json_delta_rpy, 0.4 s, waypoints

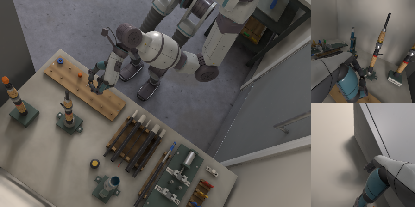R 586 -191 1483, 54 72 -43, 84 -48 25, 119, tips 21 -14 152, 30 130 154, 6 130 155. L 569 1 864, 56 -37 -74, -58 -81 -3, 5, tips 24 -39 133, 27 -74 135, 9 -55 82. Camera 930 294 1957, -41 -4 -91, -62 74 25

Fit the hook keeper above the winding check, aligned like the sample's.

{"right": {"position": {"x": -0.3, "y": -0.2, "z": 0.4}, "thumb": {"thumb_x": -0.1, "thumb_y": 0.0, "thumb_z": 0.0}}, "left": {"position": {"x": 62.5, "y": 12.2, "z": 143.3}, "rotation": {"roll": 0.2, "pitch": 0.2, "yaw": -15.9}, "grip": 0.01, "thumb": {"thumb_x": 0.3, "thumb_y": -2.7, "thumb_z": -0.9}, "index": {"index_x": -0.2, "index_y": 1.9, "index_z": -1.0}, "middle": {"middle_x": 0.0, "middle_y": 0.0, "middle_z": -0.1}}}
